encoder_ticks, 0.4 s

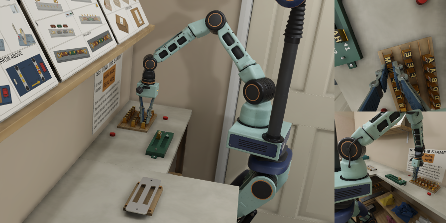R joints 22 43 34 99 -31 48 104, 544 24 872, 0 0 -100, 98 21 0, 15. Torso joints 347. Base. Camera -293 1864 1665, 34 -87 -35, -91 -40 10
2302,2540,2439,3169,1691,2595,3230,15,347,0,0,2048

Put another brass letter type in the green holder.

2310,2514,2451,3163,1712,2624,3215,11,347,0,0,2048
